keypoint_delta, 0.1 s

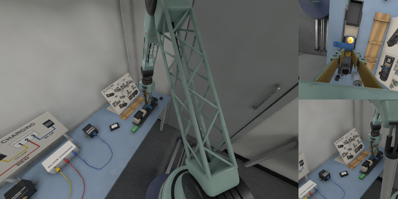R -19 715 714, 0 100 0, -86 0 50, 33. Base. Head -14 44. Camera 857, 0 69 72, 100 0 0

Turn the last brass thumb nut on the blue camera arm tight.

R500500500506500517494500483 B500500500
